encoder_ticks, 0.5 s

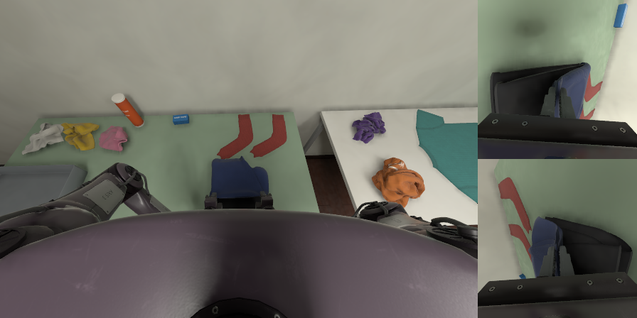R joints 22 34 -114 91 65 -47 -35, 328 -116 80, 74 3 -67, -67 -2 -75, 7. L joints 44 21 -147 90 70 -70 -11, 321 120 81, 74 3 -67, 67 2 74, 7. Torso joints 942. Base. Head 0 62. Camera 119 0 854, 47 0 -88, 0 -100 0
2301,2434,752,3086,2788,1510,1647,7,2548,2287,378,3076,2843,1249,1921,7,942,0,0,2048,2049,2753

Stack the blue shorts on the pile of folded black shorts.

2186,2357,748,2927,2906,1611,1635,6,2298,2277,532,2890,3004,1421,1723,4,941,0,0,2048,2048,2753
